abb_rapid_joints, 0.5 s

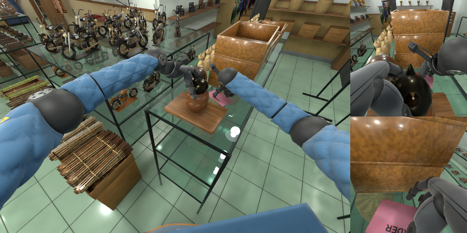R joints 56 35 -52 77 19 -86 113, 657 -354 1109, 40 16 -91, 27 -96 -5, 45, tips 17 5 121, 27 88 122, 6 44 75, -13 40 66. L joints 83 -6 -82 47 95 -44 26, 579 -190 1213, -29 -50 -82, -86 51 0, 82, tips 16 4 123, 28 -95 125, 6 -94 125, -16 -90 121. Torso joints 556. Camera 101 -15 1562, 69 -11 -72, -16 -99 0
T_ROB_R: MoveAbsJ [56.1,34.6,-52.0,76.8,19.2,-85.7,112.6], vmax, fine, tool0;
T_ROB_R: g_MoveTo 45.1;
T_ROB_R: Set_thumb [17.0,4.5,121.3];
T_ROB_R: Set_index [27.4,88.3,122.3];
T_ROB_R: Set_middle [5.6,43.9,74.8];
T_ROB_R: Set_ring [-13.1,39.9,66.2];
T_ROB_L: MoveAbsJ [83.0,-5.8,-81.6,46.7,95.5,-44.3,26.0], vmax, fine, tool0;
T_ROB_L: g_MoveTo 82.2;
T_ROB_L: Set_thumb [16.3,4.0,123.5];
T_ROB_L: Set_index [28.0,-95.1,124.5];
T_ROB_L: Set_middle [5.6,-94.3,124.5];
T_ROB_L: Set_ring [-16.4,-89.9,121.1];
Set_torso [556.1];

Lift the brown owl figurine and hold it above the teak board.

T_ROB_R: MoveAbsJ [56.1,34.6,-52.0,76.9,19.1,-85.7,112.6], vmax, fine, tool0;
T_ROB_R: g_MoveTo 44.8;
T_ROB_R: Set_thumb [17.1,4.4,121.3];
T_ROB_R: Set_index [27.1,87.8,122.1];
T_ROB_R: Set_middle [5.6,44.0,74.6];
T_ROB_R: Set_ring [-13.1,39.9,66.3];
T_ROB_L: MoveAbsJ [85.2,-5.5,-83.5,47.2,98.0,-44.3,26.7], vmax, fine, tool0;
T_ROB_L: g_MoveTo 63.0;
T_ROB_L: Set_thumb [18.4,-31.6,124.1];
T_ROB_L: Set_index [26.1,-73.8,124.8];
T_ROB_L: Set_middle [5.6,-83.9,124.6];
T_ROB_L: Set_ring [-16.6,-85.1,121.0];
